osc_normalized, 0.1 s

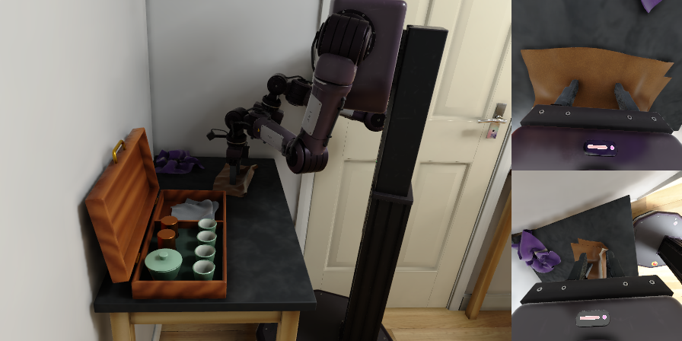R 361 -169 118, 24 4 -97, -95 -17 -25, 37. L 400 -28 14, 1 0 -100, 18 -98 0, 69. Base. Camera -9 1132 600, 25 -87 -41, -95 -30 6

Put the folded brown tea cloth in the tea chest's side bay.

[0.000, 0.000, 0.000, 0.000, 0.000, 0.000, 0.33, 0.000, 0.000, 0.000, 0.000, 0.000, 0.000, -0.14, 0.000, 0.000, 0.000]
